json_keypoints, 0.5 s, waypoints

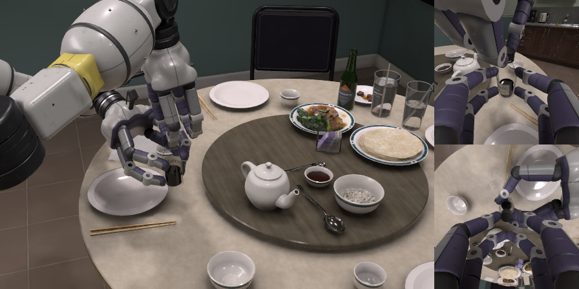R 815 -45 1008, 14 -2 -99, -27 96 -6, 23, tips 30 -24 234, 29 25 234, -29 9 234, -29 -11 233. L 786 -53 914, 59 -75 -30, -79 -62 0, 38, tips 30 31 233, 29 -33 234, -29 -33 234, -29 32 234. Camera 776 -1160 1683, 10 84 -54, 99 -12 0
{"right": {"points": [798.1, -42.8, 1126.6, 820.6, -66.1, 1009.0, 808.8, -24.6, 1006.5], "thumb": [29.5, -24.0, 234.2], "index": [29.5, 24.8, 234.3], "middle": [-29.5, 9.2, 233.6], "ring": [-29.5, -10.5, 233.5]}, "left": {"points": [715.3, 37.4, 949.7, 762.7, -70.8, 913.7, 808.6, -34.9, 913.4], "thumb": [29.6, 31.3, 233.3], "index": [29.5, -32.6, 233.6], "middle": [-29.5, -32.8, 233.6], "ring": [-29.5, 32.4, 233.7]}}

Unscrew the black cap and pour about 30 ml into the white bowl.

{"right": {"points": [797.3, -39.2, 1127.4, 819.2, -52.2, 1009.3, 806.2, -27.2, 1007.5], "thumb": [29.5, -3.6, 226.4], "index": [29.5, -4.7, 222.4], "middle": [-29.5, -18.3, 220.1], "ring": [-29.5, 16.0, 220.0]}, "left": {"points": [715.3, 37.3, 949.7, 768.6, -66.3, 913.6, 802.7, -39.6, 913.4], "thumb": [29.5, 13.8, 227.2], "index": [29.5, -4.9, 223.6], "middle": [-29.5, -5.5, 223.7], "ring": [-29.5, 4.3, 223.3]}}
